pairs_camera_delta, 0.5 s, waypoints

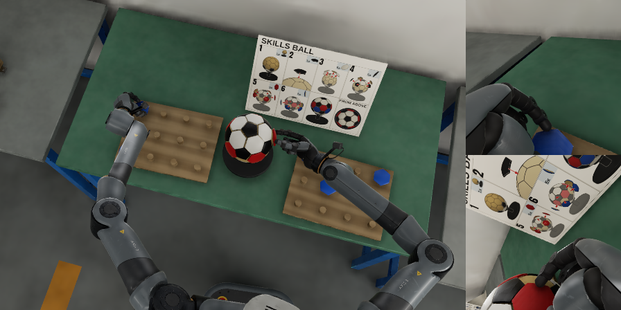R 146 -52 1464, -96 -27 -8, 4 -44 90, 20, tips 16 22 123, 26 72 125, 6 45 64, -14 43 56. L -334 -170 1651, 36 11 93, 58 75 -31, 24, tips 17 -18 124, 26 -74 125, 6 -44 75, -13 -40 66. Base. Camera 2334, 0 -33 -95

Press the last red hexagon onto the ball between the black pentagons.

R: position x=+0 y=+0 z=+0 rotation rx=+0.0 ry=+0.0 rz=+0.0 grip=-15 thumb thumb_x=+1 thumb_y=+7 thumb_z=-1 index index_x=-1 index_y=-6 index_z=-1 middle middle_x=+0 middle_y=+0 middle_z=+0 ring ring_x=+0 ring_y=+0 ring_z=+0 | L: position x=+0 y=+1 z=+3 grip=-19 thumb thumb_x=+1 thumb_y=-15 thumb_z=-3 index index_x=-1 index_y=+15 index_z=-3 middle middle_x=+0 middle_y=+0 middle_z=-3 ring ring_x=+0 ring_y=+0 ring_z=-3 | base forward=+0 left=+0 turn_left=+0.0
